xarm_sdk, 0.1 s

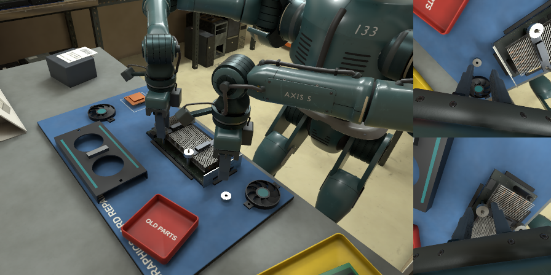R 459 -219 69, 0 0 -100, -79 -62 0, 33. L 469 -3 95, 0 1 -100, -78 -63 -1, 30. Base. Camera 833 283 544, -57 -53 -63, -71 70 5
right.set_servo_cartesian([459.3, -219.1, 68.6, 180.0, 0.0, -51.7])
right.set_gripper_position(256)
left.set_servo_cartesian([468.7, -2.8, 95.2, -179.6, 0.3, -51.0])
left.set_gripper_position(235)
base.move(0.0, 0.0, 0.0)

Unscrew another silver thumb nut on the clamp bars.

right.set_servo_cartesian([459.2, -219.2, 68.7, 180.0, 0.0, -51.6])
right.set_gripper_position(14)
left.set_servo_cartesian([468.5, -2.9, 95.0, -179.6, 0.4, -51.0])
